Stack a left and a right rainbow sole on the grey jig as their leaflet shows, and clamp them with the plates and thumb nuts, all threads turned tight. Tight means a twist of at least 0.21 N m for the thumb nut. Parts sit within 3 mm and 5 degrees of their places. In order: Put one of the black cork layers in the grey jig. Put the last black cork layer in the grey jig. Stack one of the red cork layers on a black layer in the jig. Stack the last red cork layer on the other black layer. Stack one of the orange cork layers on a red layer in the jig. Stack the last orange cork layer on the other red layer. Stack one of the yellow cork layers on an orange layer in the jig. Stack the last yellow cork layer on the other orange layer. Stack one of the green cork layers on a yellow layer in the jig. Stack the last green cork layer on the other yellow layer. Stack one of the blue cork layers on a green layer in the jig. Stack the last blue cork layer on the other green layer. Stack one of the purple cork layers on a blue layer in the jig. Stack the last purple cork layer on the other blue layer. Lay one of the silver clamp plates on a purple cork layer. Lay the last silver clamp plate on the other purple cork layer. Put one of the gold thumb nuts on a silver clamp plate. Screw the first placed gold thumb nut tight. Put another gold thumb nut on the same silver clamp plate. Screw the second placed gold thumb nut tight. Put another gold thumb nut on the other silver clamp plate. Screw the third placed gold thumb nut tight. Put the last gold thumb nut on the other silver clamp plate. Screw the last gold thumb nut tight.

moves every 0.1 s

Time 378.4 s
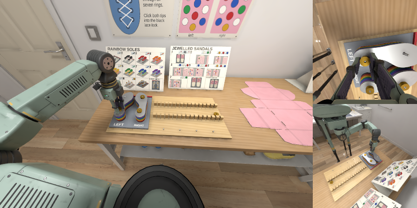C545 R452601342500600500531500595025e415556261 E503545

R501501501500556500500e499504502
R501501501500557500500e501498501
R501501501500557500500
R501501501500557500500e501497500
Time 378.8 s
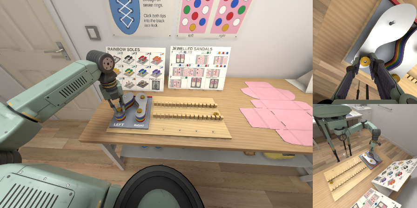C545 R451602342500600500591500542025e415558261 E503545

R502501501500557500500e501497501
R502501501500557500500e500502503
R502501501500558500500e501498502
R502501501500557500500
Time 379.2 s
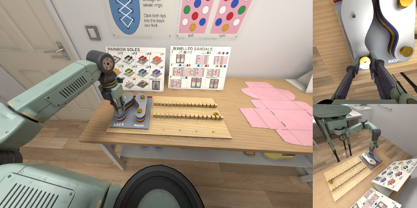C545 R451602342500600500592500461025e415557261 E503545

R502501501500557500500e501498501
R502501501500557500500e500500500
R503501501500557500500e499504501
R503501500500557500500e500500500
